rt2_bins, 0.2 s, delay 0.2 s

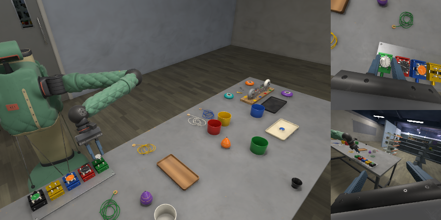R 623 -312 296, 68 73 -7, 68 -59 44, 110. L 792 391 89, 55 17 -82, 28 -96 -1, 31. Base. Camera 1558 427 768, -78 32 -54, 40 91 -4

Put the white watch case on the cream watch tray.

0 128 128 128 128 128 128 0 127 161 134 128 128 128 207 128 128 128
